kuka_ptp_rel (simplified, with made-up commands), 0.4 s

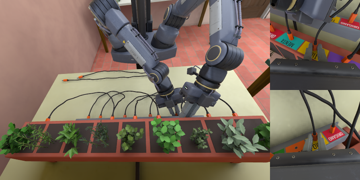R joints -23 67 7 74 -42 20 62, 608 139 49, 41 37 -83, 0 91 41, 14. L joints -3 45 -2 72 8 40 -4, 669 141 160, 39 -38 -84, 1 91 -41, 14. Torso joints 503. Base. Camera 868 3 583, -61 -9 -78, -1 99 -10

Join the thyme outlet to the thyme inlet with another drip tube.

R: PTP_REL {A1 0.25, A2 0.30, A3 0.20, A4 -0.73, A5 0.13, A6 0.47, A7 -0.39}
R: GRIP(24.6)
L: PTP_REL {A1 -0.02, A2 0.55, A3 -0.03, A4 -0.91, A5 -0.02, A6 0.24, A7 0.08}
L: GRIP(28.9)
SET_base({forward -1.1, left 0.0, turn_left 0.05})
